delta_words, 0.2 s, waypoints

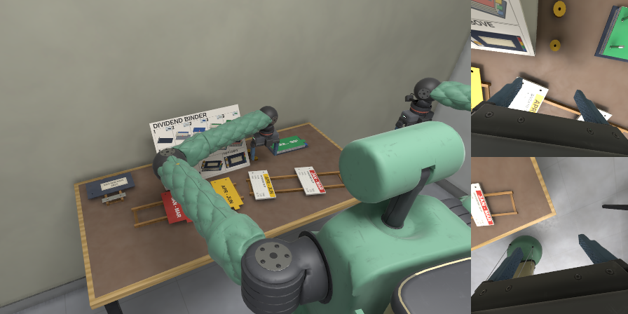R 698 708 1050, 0 100 0, 96 0 28, 110. L 152 907 1186, 0 100 0, 94 0 34, 102. Base. Camera 996, 1 61 79, 100 -2 0

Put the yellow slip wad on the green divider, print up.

R right 0 tipaway 0 L left 18 down 21 near 40 cw 10 B500500500
